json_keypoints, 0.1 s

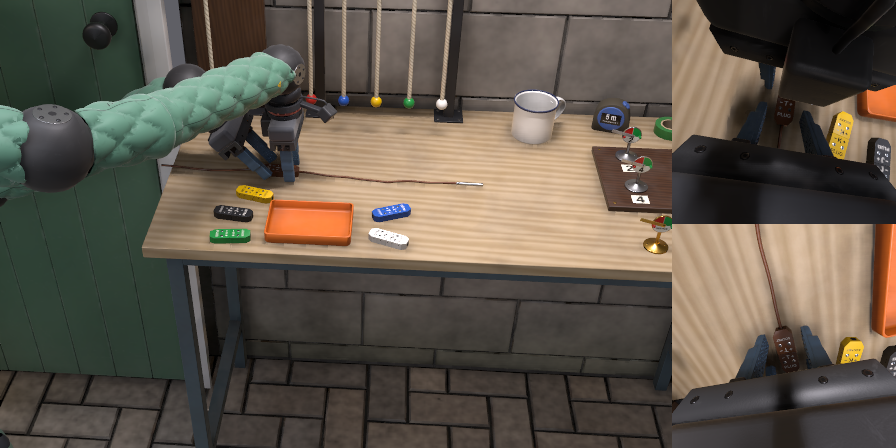R 855 332 17, 6 1 -100, -5 -100 -1, 46. L 807 335 20, 66 -2 -75, -4 -100 -1, 46. Camera 1040 -1053 975, -6 78 -62, 100 7 0
{"right": {"points": [847.1, 331.2, 136.8, 856.3, 364.6, 17.3, 853.2, 299.1, 16.8]}, "left": {"points": [727.9, 337.3, 109.9, 805.8, 302.0, 19.5, 808.6, 367.9, 20.1]}}

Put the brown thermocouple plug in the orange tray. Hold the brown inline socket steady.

{"right": {"points": [846.2, 331.9, 132.8, 855.6, 365.4, 13.3, 852.5, 299.8, 12.7]}, "left": {"points": [728.0, 337.1, 107.4, 806.1, 301.8, 17.1, 808.8, 367.7, 17.8]}}
